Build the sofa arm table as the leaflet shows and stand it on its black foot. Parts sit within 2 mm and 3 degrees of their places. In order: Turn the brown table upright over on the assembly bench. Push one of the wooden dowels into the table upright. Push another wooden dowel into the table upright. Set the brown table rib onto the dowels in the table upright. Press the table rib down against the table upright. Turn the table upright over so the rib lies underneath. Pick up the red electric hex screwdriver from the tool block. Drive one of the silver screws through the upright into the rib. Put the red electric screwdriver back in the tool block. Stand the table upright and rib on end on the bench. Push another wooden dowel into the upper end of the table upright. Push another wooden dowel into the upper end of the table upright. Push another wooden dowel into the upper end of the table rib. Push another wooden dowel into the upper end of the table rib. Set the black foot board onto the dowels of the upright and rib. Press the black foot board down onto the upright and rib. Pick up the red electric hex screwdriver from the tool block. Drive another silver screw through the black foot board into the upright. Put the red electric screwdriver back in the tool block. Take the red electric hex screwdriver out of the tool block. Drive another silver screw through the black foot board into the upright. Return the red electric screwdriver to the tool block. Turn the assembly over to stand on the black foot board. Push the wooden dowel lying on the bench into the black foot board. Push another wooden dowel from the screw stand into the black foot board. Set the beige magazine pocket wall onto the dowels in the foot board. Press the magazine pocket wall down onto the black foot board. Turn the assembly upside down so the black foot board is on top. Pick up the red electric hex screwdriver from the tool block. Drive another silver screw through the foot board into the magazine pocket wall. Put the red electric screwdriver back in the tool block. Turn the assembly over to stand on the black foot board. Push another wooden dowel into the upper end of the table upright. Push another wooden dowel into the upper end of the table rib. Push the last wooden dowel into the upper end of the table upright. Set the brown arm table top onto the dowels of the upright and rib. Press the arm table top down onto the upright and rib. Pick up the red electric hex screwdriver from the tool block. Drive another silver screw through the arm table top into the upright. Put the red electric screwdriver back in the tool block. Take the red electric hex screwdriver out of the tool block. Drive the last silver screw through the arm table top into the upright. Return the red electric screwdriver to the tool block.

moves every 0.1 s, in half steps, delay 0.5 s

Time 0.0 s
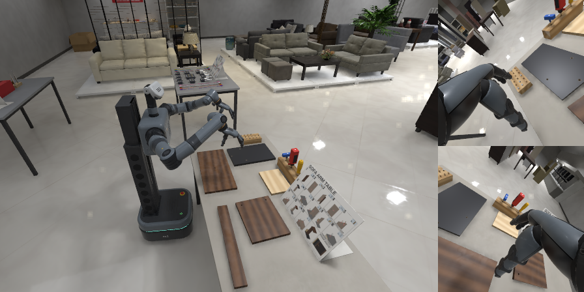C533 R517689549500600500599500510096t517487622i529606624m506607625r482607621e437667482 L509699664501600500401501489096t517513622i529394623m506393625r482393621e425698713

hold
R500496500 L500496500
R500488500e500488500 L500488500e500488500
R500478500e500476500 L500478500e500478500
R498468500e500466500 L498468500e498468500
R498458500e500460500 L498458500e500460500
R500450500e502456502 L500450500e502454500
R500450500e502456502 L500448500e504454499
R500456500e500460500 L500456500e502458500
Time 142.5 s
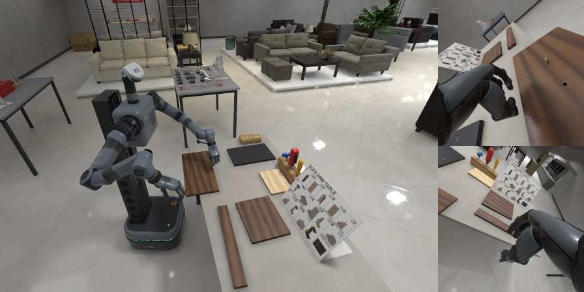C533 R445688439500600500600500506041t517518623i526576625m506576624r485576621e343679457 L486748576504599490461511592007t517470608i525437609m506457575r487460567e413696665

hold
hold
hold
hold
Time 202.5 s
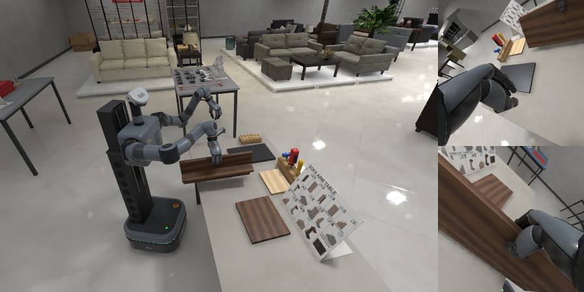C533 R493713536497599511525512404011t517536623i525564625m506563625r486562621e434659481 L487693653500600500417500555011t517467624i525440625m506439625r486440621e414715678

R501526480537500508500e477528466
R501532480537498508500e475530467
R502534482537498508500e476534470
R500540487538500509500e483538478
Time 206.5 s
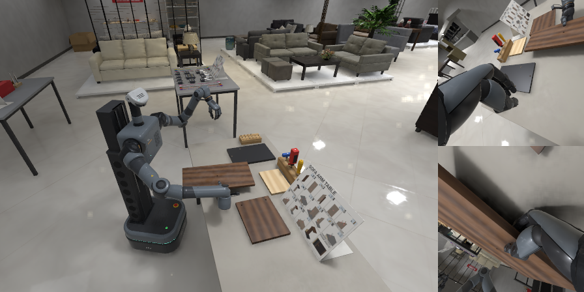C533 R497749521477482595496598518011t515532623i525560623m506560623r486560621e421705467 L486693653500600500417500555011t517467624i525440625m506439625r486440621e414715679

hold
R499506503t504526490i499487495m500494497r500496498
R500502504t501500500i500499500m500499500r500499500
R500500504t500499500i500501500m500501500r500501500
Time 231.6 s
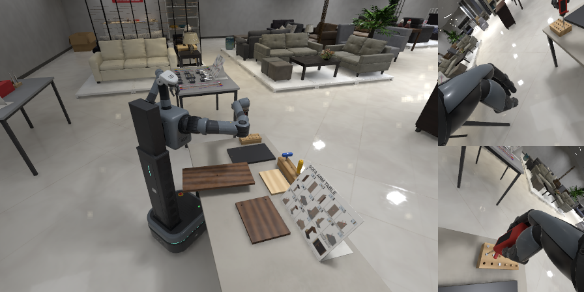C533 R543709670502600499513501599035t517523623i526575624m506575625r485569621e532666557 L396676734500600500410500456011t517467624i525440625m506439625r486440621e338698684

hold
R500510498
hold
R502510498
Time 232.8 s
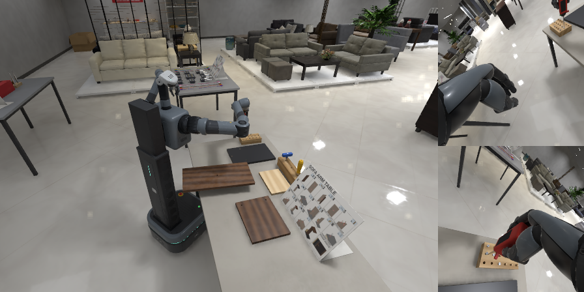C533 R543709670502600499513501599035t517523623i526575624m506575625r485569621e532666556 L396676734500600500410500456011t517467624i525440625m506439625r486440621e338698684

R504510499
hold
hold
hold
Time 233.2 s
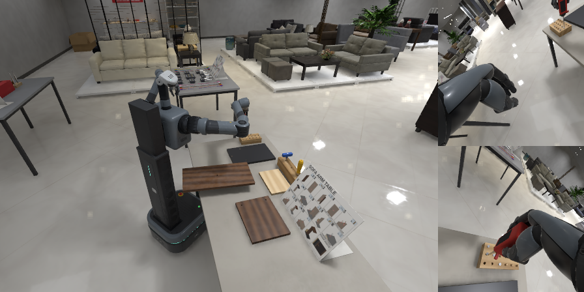C533 R542709670502600499513501599035t517523623i526575624m506575625r485569621e532666557 L396676734500600500410500456011t517467624i525440625m506439625r486440621e338698684

hold
R500502500
R500492500
R500484500
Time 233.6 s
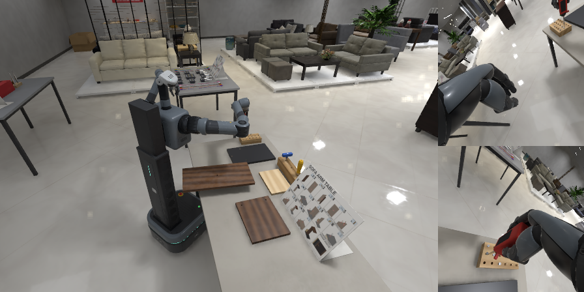C533 R543709670502600499513501599035t517523623i526575624m506575625r485569621e532666557 L396676734500600500410500456011t517467624i525440625m506439625r486440621e338698684

R500476500e500486502
R498474500e502484500
R498476498
R500486500
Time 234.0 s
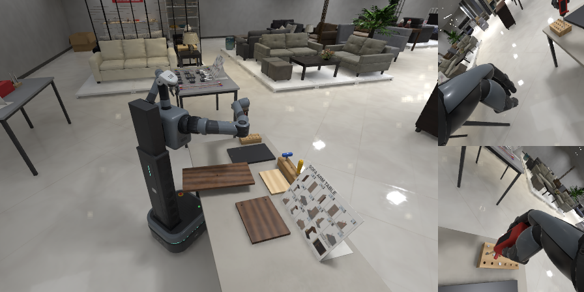C533 R542709670502600498513501599035t517523623i526575624m506575625r485569621e532666557 L396676734500600500410500456011t517467624i525440625m506439625r486440621e338698684

R502490502
hold
hold
hold
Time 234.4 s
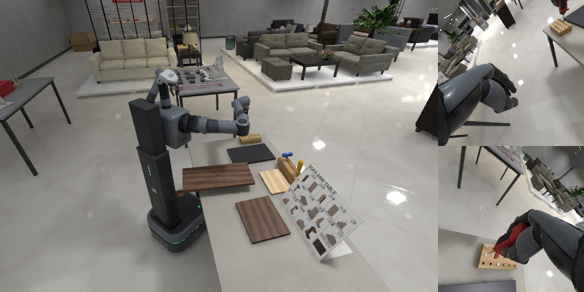C533 R542705670502600499513501599035t517523623i526575624m506575625r485569621e532663557 L396676734500600500410500456011t517467624i525440625m506439625r486440621e338699685

hold
hold
hold
hold
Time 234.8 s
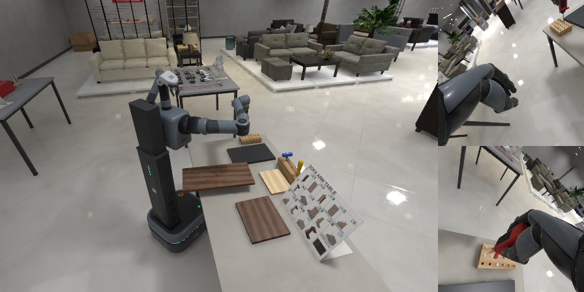C533 R543704670501600499513501599035t517523623i526575624m506575625r485569621e533663557 L396676734500600500410500455011t517467624i525440625m506439625r486440621e338698685

R500502498
R498508500
R498510500
R500510500
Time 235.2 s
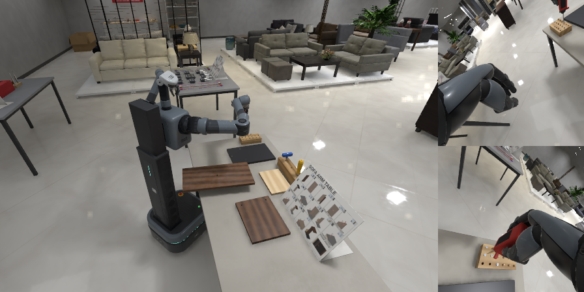C533 R543704670501600499513501599035t517523623i526575624m506575625r485569621e532663557 L396676734500600500410500456011t517467624i525440625m506439625r486440621e338698685

R500510498
R498510498
R498508498
R498508500
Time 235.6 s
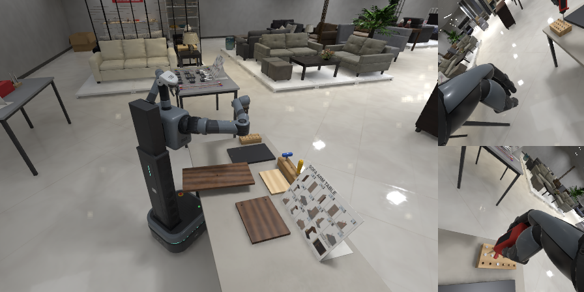C533 R543705670501600499513501599035t517523623i526575624m506575625r485569621e532664557 L396676734500600500410500456011t517467624i525440625m506439625r486440621e338698685

R500508500
R500506500
R500508498
R500512498
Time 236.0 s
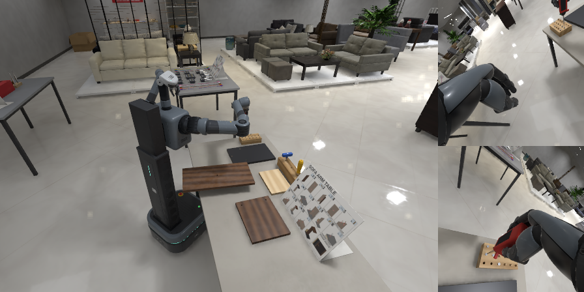C533 R543708670501600499513501599035t517523623i526575624m506575625r485569621e532665556 L396676734500600500410500456011t517467624i525440625m506439625r486440621e338698685

hold
hold
hold
hold
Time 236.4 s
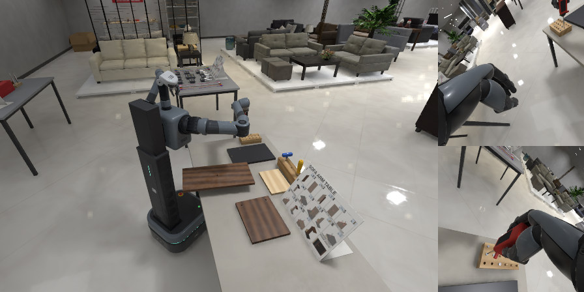C533 R542709670502600499513501599035t517523623i526575624m506575625r485569621e532665556 L396676734500600500410500456011t517467624i525440625m506439625r486440621e338698685

R500510498
R502510498
R503510497
R504510501
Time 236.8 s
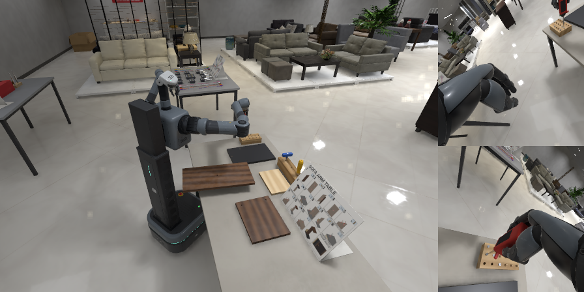C533 R542709670502600500513500599035t517523623i526575624m506575625r485569621e532665556 L396676734500600500410500456011t517467624i525440625m506439625r486440621e338698685

R503510503
R497510505
R494510501
hold
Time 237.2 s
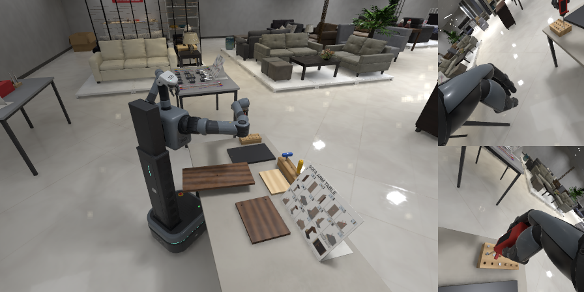C533 R542709669502600499513500599035t517523623i526575624m506575625r485569621e532665556 L396676734500600500410500456011t517467624i525440625m506439625r486440621e338698685

R499510496
R501510496
R504510499
Rt508545479
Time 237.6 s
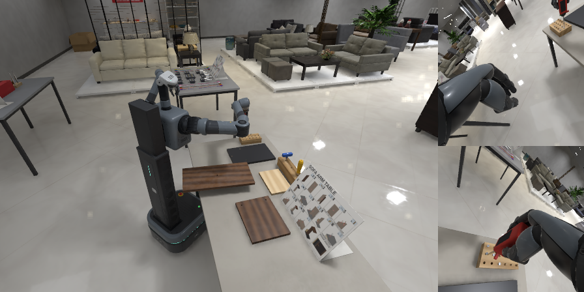C533 R542709670502600499514501599035t517523623i526575624m506575625r485569621e532665557 L396676734500600500410500456011t517467624i525440625m506439625r486440621e338698685

hold
hold
hold
R500502500
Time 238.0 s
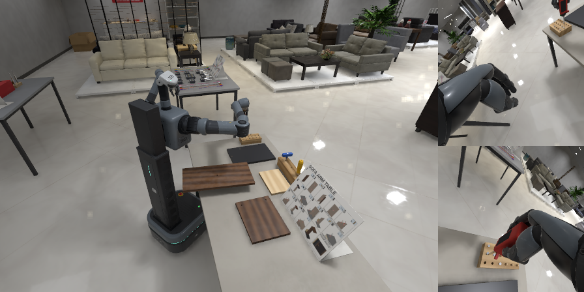C533 R542709669502600499513501599035t517523623i526575624m506575625r485569621e532665556 L396676734500600500410500456011t517467624i525440625m506439625r486440621e338698685

R500492500
R500484502
R500476500
R500474498
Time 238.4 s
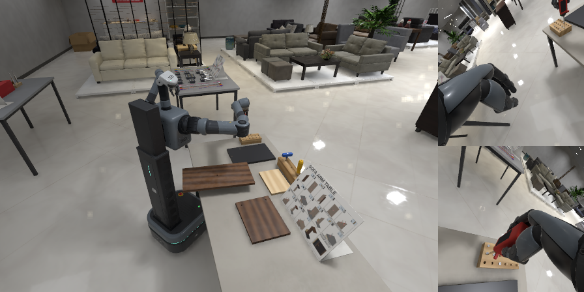C533 R542709669502600499514501599035t518523623i526575624m506575625r485569621e532665556 L396676734500600500410500456011t517467624i525440625m506439625r486440621e338698685

R498476498
R500484500
hold
hold
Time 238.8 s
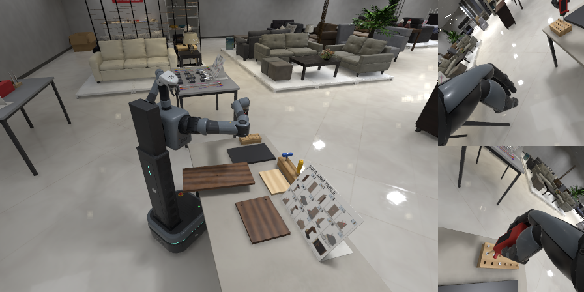C533 R543708670501600499513501599035t518523623i526575624m506575625r485569621e532665557 L396676734500600500410500456011t517467624i525440625m506439625r486440621e338698685

hold
R498502500
R498508500
R498510498
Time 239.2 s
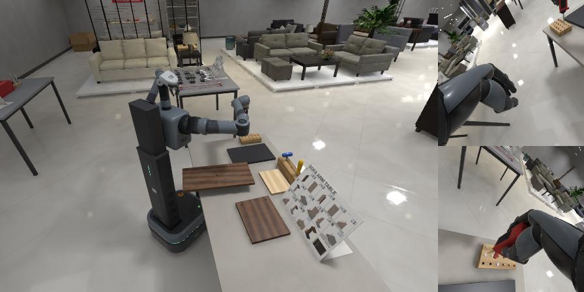C533 R542704670501600499513501599035t518523623i526575624m506575625r485569621e532664556 L396676734500600500410500455011t517467624i525440625m506439625r486440621e338698685

R498508498
R500508498
R500510498
R500510498
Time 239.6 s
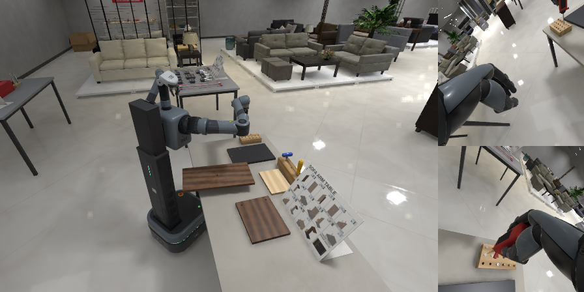C533 R542705670501600499513501599035t518523623i526575624m506575625r485569621e532664557 L396676734500600500410500456011t517467624i525440625m506439625r486440621e338698685

R498510500
R498508500
R500506498t505545479m500480492r499500500
R500506498
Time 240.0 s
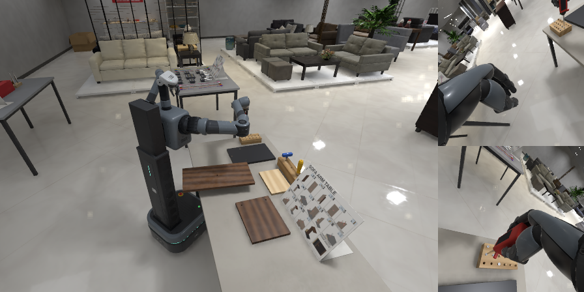C533 R542707669501600499513501599035t518523623i526575624m506575625r485569621e532665556 L396676734500600500410500456011t517467624i525440625m506439625r486440621e338698685

R500506500
hold
hold
hold
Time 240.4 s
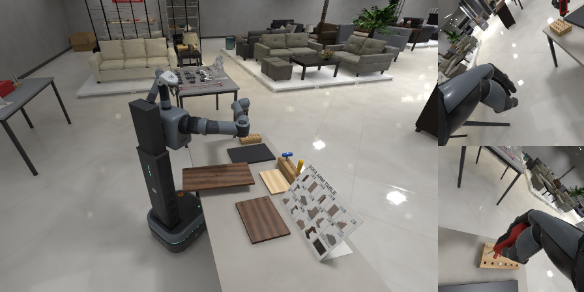C533 R542710669501600499513501599035t518523623i526575624m506575625r485569621e532666556 L396676734500600500410500456011t517467624i525440625m506439625r486440621e338698685

hold
R500504498
R497504497
R499504496
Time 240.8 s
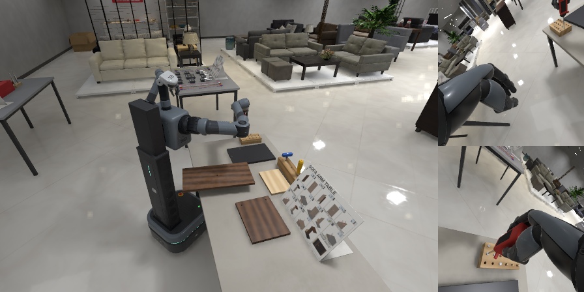C533 R542710669502600499513501599035t517523623i526575624m506575625r485569621e532666556 L396676734500600500410500456011t517467624i525440625m506439625r486440621e338698685

R504504499
R504504501
R501504504
R498504502
